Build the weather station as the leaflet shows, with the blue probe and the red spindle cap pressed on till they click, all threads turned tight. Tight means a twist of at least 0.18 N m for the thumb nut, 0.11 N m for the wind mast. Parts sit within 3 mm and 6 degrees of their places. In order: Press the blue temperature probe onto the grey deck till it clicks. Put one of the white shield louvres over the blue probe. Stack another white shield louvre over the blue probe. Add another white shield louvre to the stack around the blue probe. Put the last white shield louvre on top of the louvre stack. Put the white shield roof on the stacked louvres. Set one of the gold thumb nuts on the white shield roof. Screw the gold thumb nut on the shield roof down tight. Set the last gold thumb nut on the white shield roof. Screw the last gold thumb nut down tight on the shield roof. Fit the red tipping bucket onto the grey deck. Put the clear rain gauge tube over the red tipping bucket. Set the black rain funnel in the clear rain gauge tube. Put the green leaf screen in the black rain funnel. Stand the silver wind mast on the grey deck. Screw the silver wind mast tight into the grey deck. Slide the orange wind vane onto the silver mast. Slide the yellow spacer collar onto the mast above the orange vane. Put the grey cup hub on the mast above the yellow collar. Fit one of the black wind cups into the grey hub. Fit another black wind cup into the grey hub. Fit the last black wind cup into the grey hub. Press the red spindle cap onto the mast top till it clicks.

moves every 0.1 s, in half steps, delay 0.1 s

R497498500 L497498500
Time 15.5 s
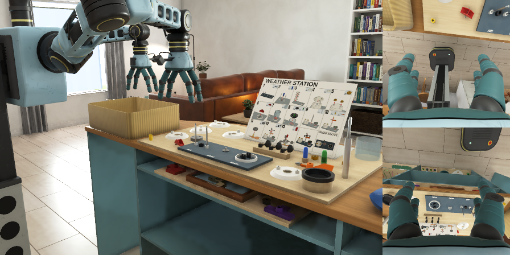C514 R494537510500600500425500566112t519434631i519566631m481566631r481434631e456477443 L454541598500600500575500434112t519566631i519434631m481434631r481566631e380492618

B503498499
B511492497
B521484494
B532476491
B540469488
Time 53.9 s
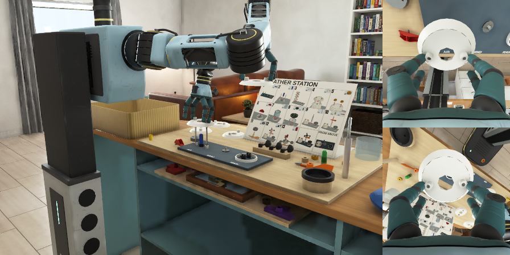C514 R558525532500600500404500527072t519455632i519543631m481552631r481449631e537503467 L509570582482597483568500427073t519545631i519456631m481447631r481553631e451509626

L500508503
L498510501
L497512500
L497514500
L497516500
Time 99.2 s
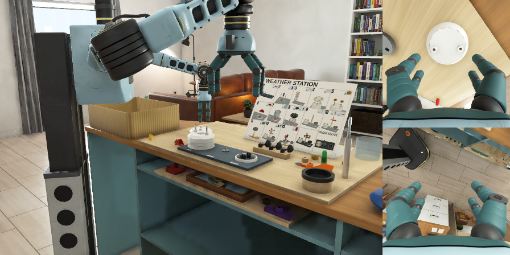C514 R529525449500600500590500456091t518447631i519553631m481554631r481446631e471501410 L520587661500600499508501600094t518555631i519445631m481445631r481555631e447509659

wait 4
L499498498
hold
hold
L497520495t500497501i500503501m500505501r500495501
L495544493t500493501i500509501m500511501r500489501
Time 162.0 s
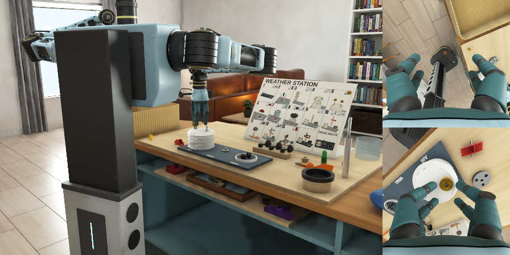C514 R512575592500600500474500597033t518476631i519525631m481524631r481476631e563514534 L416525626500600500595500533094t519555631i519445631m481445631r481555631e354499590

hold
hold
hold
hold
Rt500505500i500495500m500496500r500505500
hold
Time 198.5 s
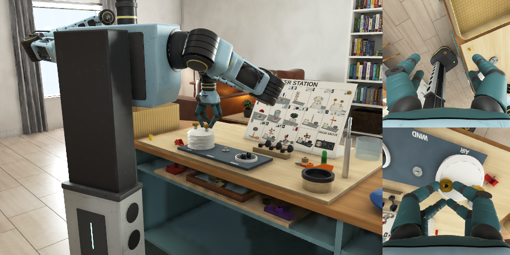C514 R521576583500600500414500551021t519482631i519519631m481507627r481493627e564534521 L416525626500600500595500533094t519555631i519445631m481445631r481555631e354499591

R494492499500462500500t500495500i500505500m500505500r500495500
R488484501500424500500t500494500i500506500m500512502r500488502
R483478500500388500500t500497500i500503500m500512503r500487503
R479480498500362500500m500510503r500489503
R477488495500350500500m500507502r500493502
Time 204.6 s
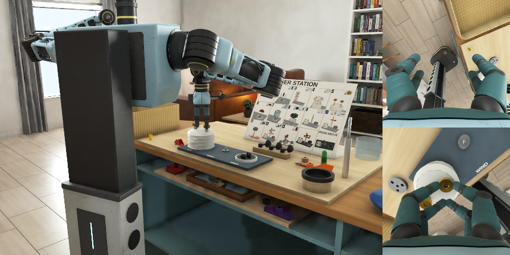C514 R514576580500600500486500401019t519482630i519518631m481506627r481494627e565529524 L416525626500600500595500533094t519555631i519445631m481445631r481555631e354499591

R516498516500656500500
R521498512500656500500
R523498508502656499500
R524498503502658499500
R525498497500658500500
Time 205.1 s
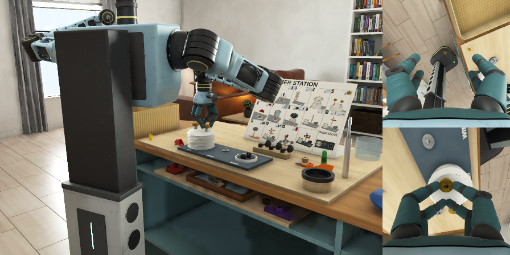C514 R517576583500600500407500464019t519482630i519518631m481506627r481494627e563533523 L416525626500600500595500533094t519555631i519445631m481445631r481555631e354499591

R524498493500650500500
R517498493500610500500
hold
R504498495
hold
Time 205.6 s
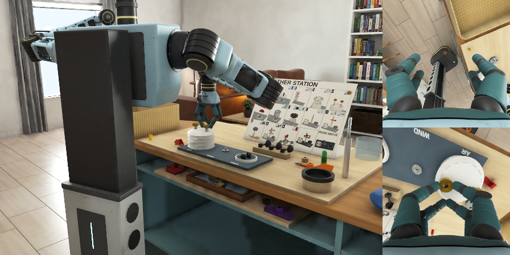C514 R521576583500600500412500548019t519482630i519518631m481506627r481494627e562537520 L416525626500600500595500533094t519555631i519445631m481445631r481555631e354499591

hold
hold
Rt500510497i500483493m500494497r500506497
R499498498500494500500t500503499i500494498m500498499r500502499
R497496500500482500500t500499500i500501500m500501500r500499500
R494492499500462500500t500497500i500503500m500503500r500497500
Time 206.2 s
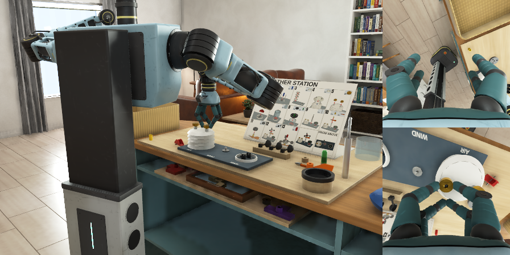C514 R521576583500600501414500551020t519482630i519518631m481506627r481494627e562537520 L416525626500600500595500533094t519555631i519445631m481445631r481555631e354499591

R488484501500424500500t500496500i500505500m500505500r500495500
R483478500500388500500t500494500i500506500m500512502r500489502e514454522
R477480499500362500500t500497500i500503500m500513503r500488503e515448524
R477486495500350500500m500511503r500489503
R477494489500346500500m500507502r500493502
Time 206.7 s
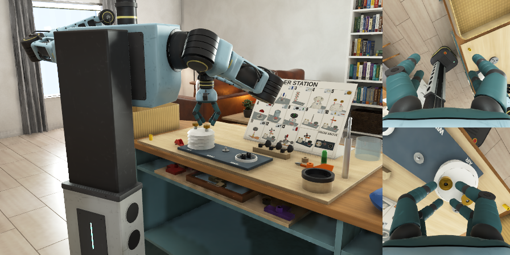C514 R518574584500600501400500501033t519475631i519524631m481516628r481484628e564532523 L416525626500600500595500533094t519555631i519445631m481445631r481555631e354499591

R480498485500344500500r500495501
R483498480500344500500m500503501r500497501
R486498478500344500500
R491498474500344500500
R496500474500342500500
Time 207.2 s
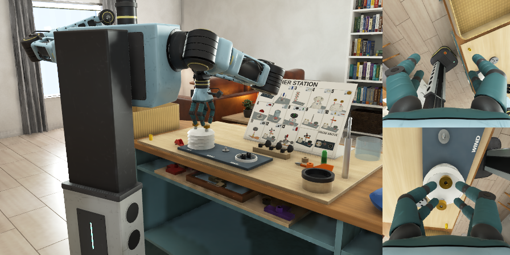C514 R514573581500600500449500414033t519476631i519524631m481524631r481476631e566526525 L416525626500600500595500533094t519555631i519445631m481445631r481555631e354499591

R502500472500342500500
R507500473500342500500
R511498475500344500500
R515498477500344500500
R519498482500344500500
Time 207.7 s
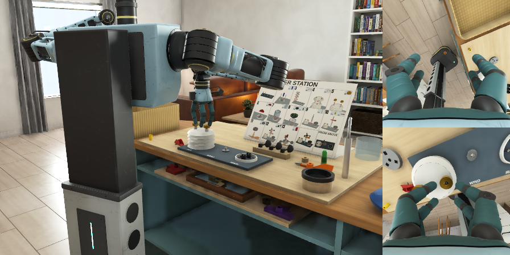C514 R515573577500600500551500414033t519476631i519524631m481524631r481476631e569523522 L416525626500600500595499533094t519555631i519445631m481445631r481555631e354499591

R522498486500342500500
R525500490500342500500
R525500494500342500500
R524500500500344500500
R523500505500344500500
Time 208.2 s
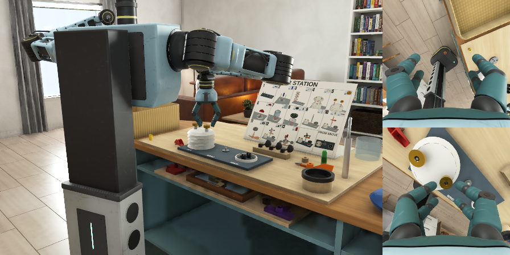C514 R519573574500600500600500502033t519476631i519524631m481524631r481476631e571519519 L416525626500600500595499533094t519555631i519445631m481445631r481555631e354499591

R521498512500344500500
R519498516500342500500
R513500518500342500500
R510502520500342500500
R505512521500342500500
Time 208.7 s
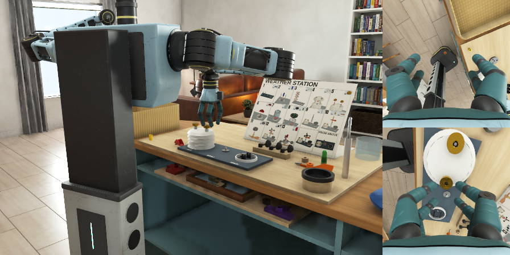C514 R523573577500600500547500588033t519476631i519524631m481524631r481476631e572516519 L416525626500600500595500533094t519555631i519445631m481445631r481555631e354499591

R501522522500350500500
R499520516500390500500
hold
hold
hold
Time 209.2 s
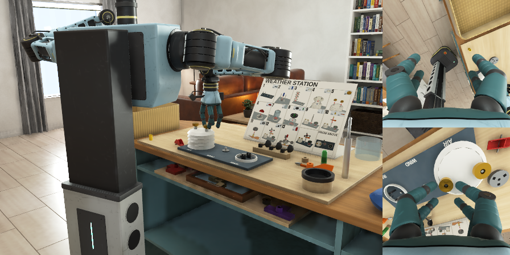C514 R523576581500600499462501593033t519476631i519524631m481524631r481476631e571515522 L416525626500600500595500533094t519555631i519445631m481445631r481555631e354499591

hold
R500500497501498502500
hold
hold
hold
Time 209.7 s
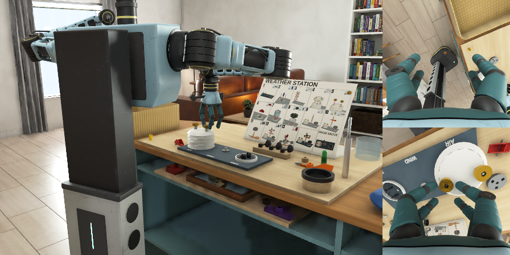C514 R523576581500600500459500591033t519476631i519524631m481524631r481476631e571515522 L416525626500600500595500533094t519555631i519445631m481445631r481555631e354499591

Rt500504500i500495500m500495500r500505500
R500498497500502500500
Rt500504500i500495500
R500498497500504500500t500504500i500495500m500495500r500505500
R500500497502504499500i500501500
R500500497502508499500t500504499i500492498m500493498r500507498
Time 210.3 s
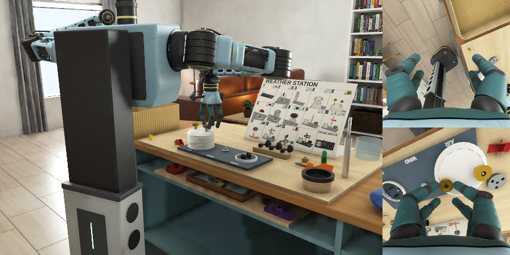C514 R523576581500600500459500591024t519480631i519520631m481520631r481480631e571515521 L416525626500600500595500533094t519555631i519445631m481445631r481555631e354499591

R503500493500524500500t500516494i500474488m500477489r500523489
R503500490500546500500t500525488i500461477m500465478r500535478
R503498483500582500500i500463478m500473482r500527482
R501498477500614500500t500523490i500465481m500479488r500520488e505504487
R499498474500638500500t500521491i500468483m500482490r500518490e505504487
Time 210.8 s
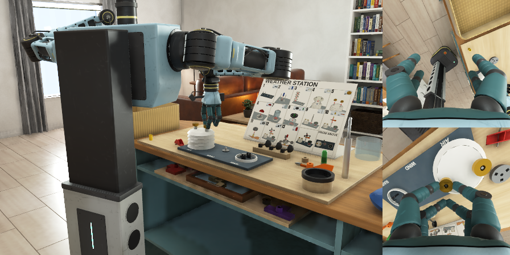C514 R523576580500600500480500598019t519482630i519517630m481505626r481495626e571516521 L416525626500600500595500533094t519555631i519445631m481445631r481555631e354499591

R493498473500650500500t500519492i500470485m500484491r500516491
R488498477500654500500t500518493i500471486m500485492r500515492
R484498477500656500500t500517493i500473487m500487493r500513493
R482498481500656500500t500516494i500474488m500488494r500512494
R478500486500656500500t500515494i500475489m500489494r500511494
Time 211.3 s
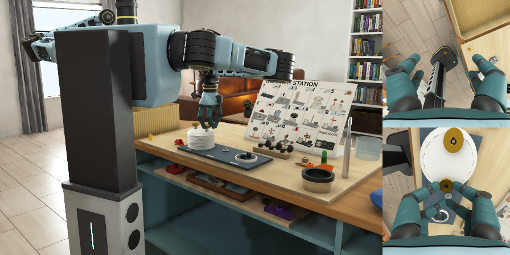C514 R522576576500600500569500572019t519482630i519518631m481505627r481494627e572518518 L416525626500600500595500533094t519555631i519445631m481445631r481555631e354499591

R476500490500656500500t500514495i500476490m500490495r500510495
R475500496500656500500i500477490
R476498500500656500500m500491495
R477498506501656502500m500491496r500509496
R481500511500656500500
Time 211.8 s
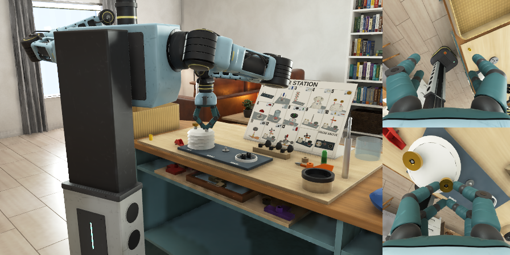C514 R517576574500600500597500475019t519482630i519518631m481506627r481494627e570522519 L416525626500600500595500533094t519555631i519445631m481445631r481555631e354499591

R483500514502656499500t500513496i500478491m500492496
R486500518500656500500r500508496
R491500521500656500500i500479491
R496500522500656500500t500512496i500480492m500493497r500507497
R502500523502656499500i500481493m500494497r500506497
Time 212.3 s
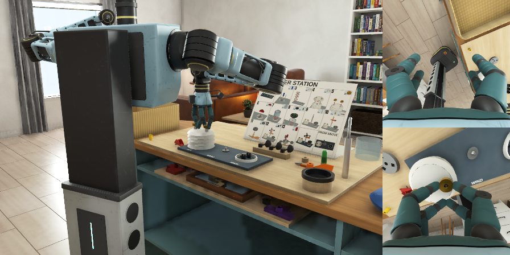C514 R514576578500600500527500404020t519482631i519518631m481506627r481494627e567527523 L416525626500600500595500533094t519555631i519445631m481445631r481555631e354499591

R508500521502656499500t500511496i500482493m500495497r500505497
R511500519502656499500t500510497m500496498r500504498
R516500516500656500500i500483494
R521500512500656500500
R523500508500656500500t500510497m500497499r500504499
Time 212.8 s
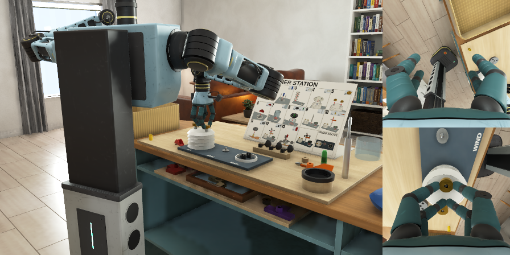C514 R515576582500600500429500429020t518482631i519518631m481506627r481494627e564531524 L416525626500600500595499533094t519555631i519445631m481445631r481555631e354499591

R524500503500656500500t500509497i499484494r500503499
R525500497500656500500
R524500493500648500500i499485495m500497499
R517500493500610500500i499485495
hold
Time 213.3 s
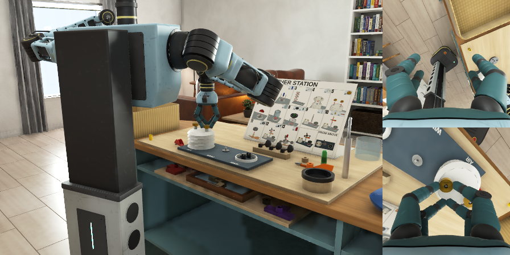C514 R520576583500600500403500526020t518482631i519518631m481507628r481493628e563536522 L416525626500600500595499533094t519555631i519445631m481445631r481555631e354499591

Ri499485495m500498499r500502499
Rt501508497i499486495
Ri499486495
Ri499486495
Rt500507498i499489496r500502499
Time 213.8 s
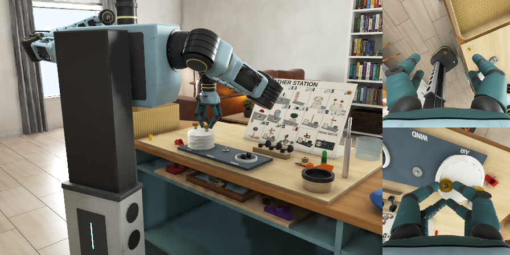C514 R521576583500600500414500551020t519482631i519518631m481507628r481493628e562537521 L416525626500600500595500533094t519555631i519445631m481445631r481555631e354499591

Rt500502500i500496499m500499500r500501500
R500498497502494499500t500499500i500501500m500501500r500499500
R499496498502482499500t500497500i500503500m500503500r500497500
R494492499500462500500t500495500i500505500m500505500r500495500
R488484501500424500500t500493500i500506500m500512502r500488502
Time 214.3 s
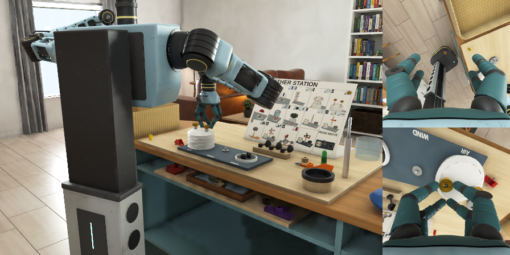C514 R521576583500600500412500547025t519479631i519521631m481509628r481491628e562537521 L416525626500600500595499533094t519555631i519445631m481445631r481555631e354499591

R481478501500388500500t500498500i500503500m500513503r500487503e514454522
R479482498500362500500m500511502r500489502e516446523
R477488495500350500500
R477494489500346500500m500504501r500496501
R480498485500344500500
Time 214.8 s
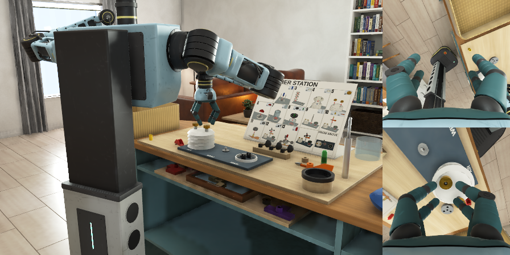C514 R517573583500600500405500470032t519476631i519525631m481522630r481478630e564530524 L416525626500600500595500533094t519555631i519445631m481445631r481555631e354499591

R483498480500344500500
R486498478500344500500
R491498474500344500500
R496500474498342501500
R502500472498342501500
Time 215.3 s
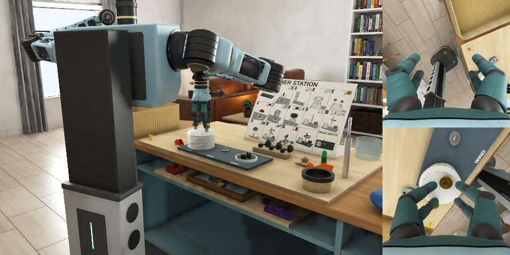C514 R514573580501600500479501402032t519476631i519525631m481524631r481476631e566525525 L416525626500600500595499533094t519555631i519445631m481445631r481555631e354499591

R507500473498342501500
R511498475501344502500
R515498477501344502500
R519498482500344500500
R522500486500342500500
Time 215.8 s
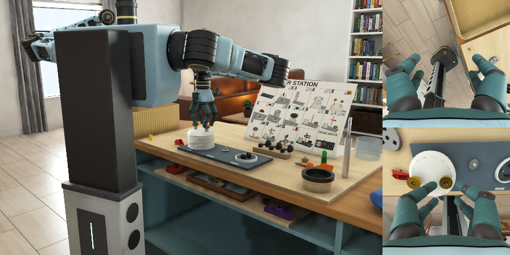C514 R515573576500600500575500434032t519476631i519525631m481524631r481476631e569522522 L416525626500600500595499533094t519555631i519445631m481445631r481555631e354499591

R525500490500342500500
R525500497500342500500
R524500500500344500500
R523498505500344500500
R523498511500344500500
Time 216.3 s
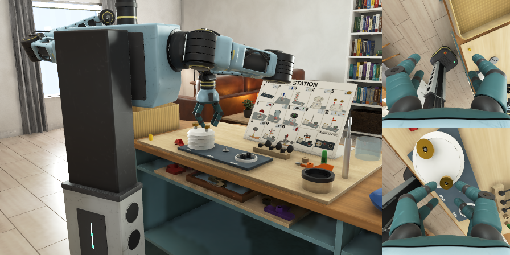C514 R520573575500600500594500533032t519476631i519525631m481524631r481476631e572518519 L416525626500600500595500533094t519555631i519445631m481445631r481555631e354499591

R518498514500342500500
R514500520500342500500
R510502520500342500500
R505512521500342500500
R501522522500350500500
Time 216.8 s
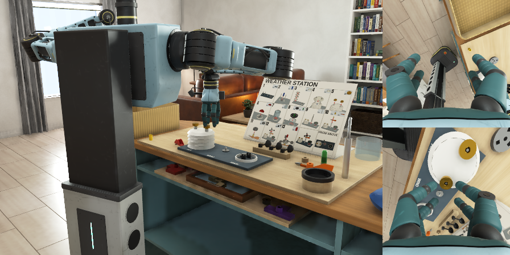C514 R523574578500600500517500599032t519476631i519525631m481524631r481476631e572515519 L416525626500600500595500533094t519555631i519445631m481445631r481555631e354499591

R499520516500390500500
R497514507500436500500
hold
R499500498
hold
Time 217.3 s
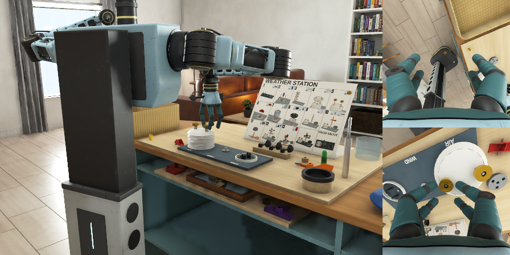C514 R523577581500600499459501591032t519476631i519525631m481524631r481476631e571515522 L416525626500600500595500533094t519555631i519445631m481445631r481555631e354499591

hold
Rt500505500i500494500m500495500r500505500
hold
Rt500505500i500494500m500495500r500505500
Rt500505500i500494500m500495500r500505500
Rt500499500i500499500m500495500r500505500
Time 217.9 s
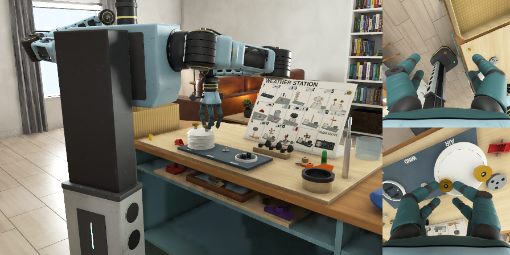C514 R523576581500600500459501591023t519480631i519520632m481520631r481480631e571515522 L416525626500600500595500533094t519555631i519445631m481445631r481555631e354499591

R500500497500502500500t500499500i500499499m500495500r500505500
Rm500495500r500505500
Rm500495500r500505500
R502498496502502499500m500495500r500505500
Rm500495500r500505500
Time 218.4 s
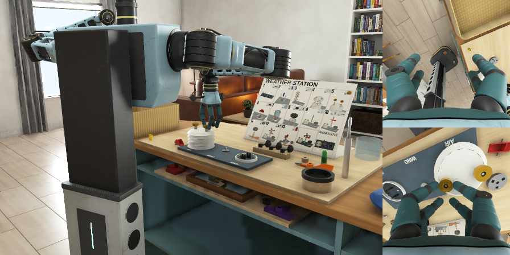C514 R523576581500600499459501591024t519480631i519519631m481513631r481487631e571515522 L416525626500600500595500533094t519555631i519445631m481445631r481555631e354499591

R502498496500504500500m500495500r500505500
R501500494500508500500i500499500m500495500r500505500
R503500493500524500500t500506498i500491497m500492496r500508496
R502500489500546500500t500518492i500473487m500476485r500523485e504496495
R503500483500580500500t500528486i500459475m500464471r500536471
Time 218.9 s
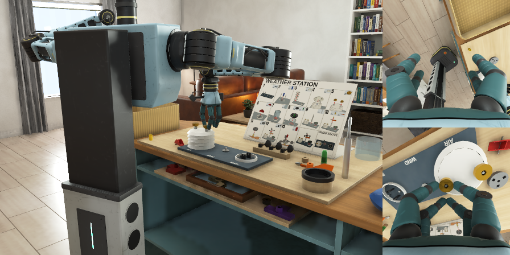C514 R523576581501600500464501593022t519481631i519519631m481507631r481493631e571515522 L416525626500600500595499533094t519555631i519445631m481445631r481555631e354499591

R502498479500610500500t500529484i500457470m500462467r500538467
R498498477500632500500i500457470m500462467
R494498475500642500500
R490498475500646500500
R486498478500646500500
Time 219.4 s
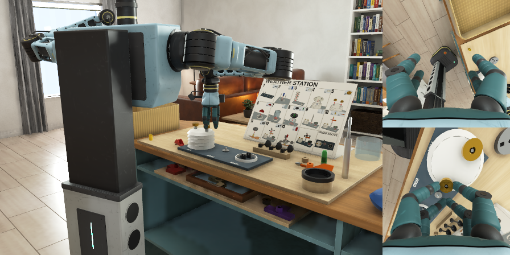C514 R523577578500600500532500595018t519483630i519517631m481505630r481495630e572516519 L416525626500600500595500533094t519555631i519445631m481445631r481555631e354499591

R482498481500648500500
R480498485500648500500
R477498489500648500500
R478498494500646500500
R477498499500646500500
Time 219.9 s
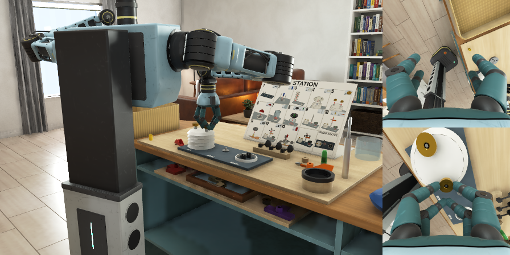C514 R520577574500600499597500525018t519483630i519517631m481505630r481495630e571520518 L416525626500600500595500533094t519555631i519445631m481445631r481555631e354499591

R478498504502648499500
R479498508502648499500
R481498511503648500500
R486498515501648502500
R488498518501648502500
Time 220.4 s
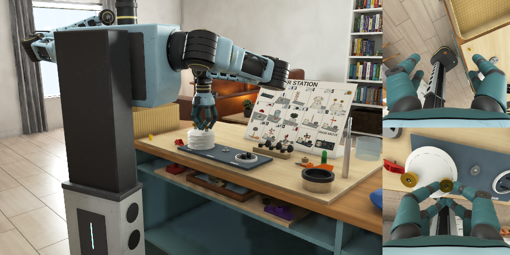C514 R515577576500600500574500432018t519483630i519517631m481505630r481495630e569524521 L416525626500600500595500533094t519555631i519445631m481445631r481555631e354499591

R494498519500648500500
R497498520500644500500
R500498517502626499500
R502498513502606499500
R504498509502590499500
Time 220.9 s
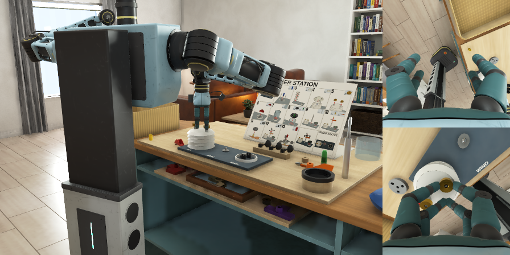C514 R514577580499600500486500401018t519483630i519517631m481505630r481495630e566528523 L416525626500600500595500533094t519555631i519445631m481445631r481555631e354499591

R506498508500582500500
R507498507500578500500
R507498507500576500500
R509498506500576500500
R509498506502578499500
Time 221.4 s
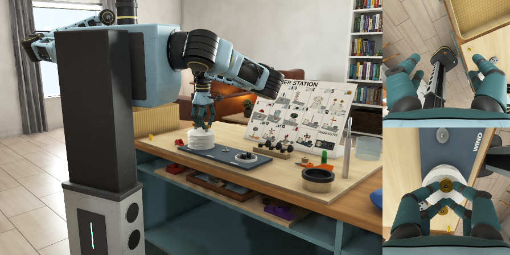C514 R515577582499600500434500425018t519483630i519517631m481505630r481495630e564531524 L416525626500600500595500533094t519555631i519445631m481445631r481555631e354499591

R510498503502578499500
R510496503502576499500
R508498501500562500500
R507498500500546500500
R498498497500486500500
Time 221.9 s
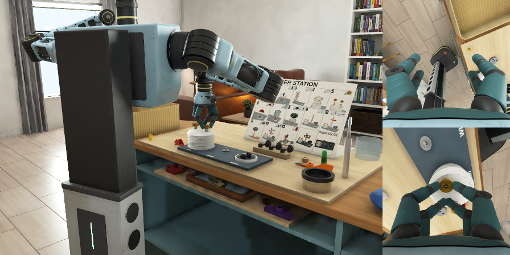C514 R517577583500600501406500466018t519483630i519517631m481505630r481495630e564533523 L416525626500600500595500533094t519555631i519445631m481445631r481555631e354499591

hold
hold
hold
Rt499528485i500457469
R500498497500502500500
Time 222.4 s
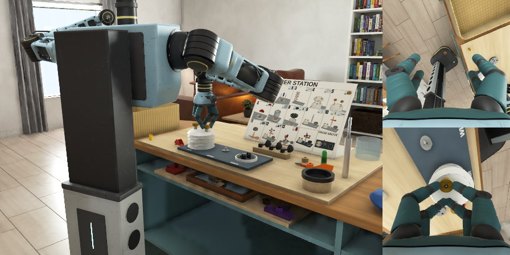C514 R517577583500600500408500461018t519483630i519517631m481505630r481495630e564532523 L416525626500600500595500533094t519555631i519445631m481445631r481555631e354499591

R500498497500508500500
R502498499500514500500
R503498498500522500500
R504498499502530499500
R504498499502534499500
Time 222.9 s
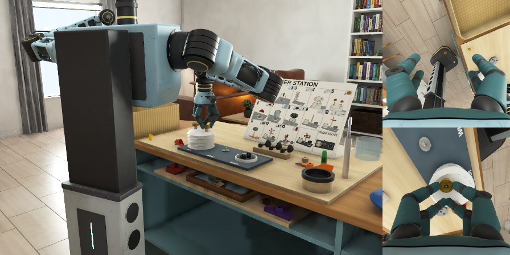C514 R517577583499600500406500465018t518483630i519517630m481505630r481495630e564533523 L416525626500600500595500533094t519555631i519445631m481445631r481555631e354499591

R504498499500536500500
R506498498500536500500
R504498499500532500500
R503498498500522500500
R502498499
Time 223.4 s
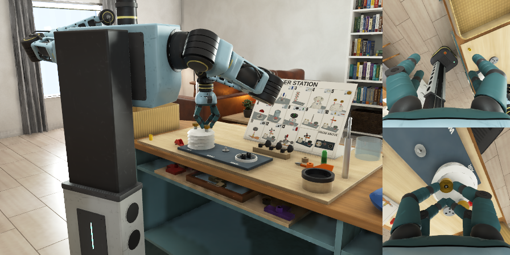C514 R518577584500600501401500486018t517483630i519517631m481505630r481495630e563534522 L416525626500600500595500533094t519555631i519445631m481445631r481555631e354499591

R502498499500506500500
hold
hold
R502498499500508500500
R502498499500514500500t502528486i499457468
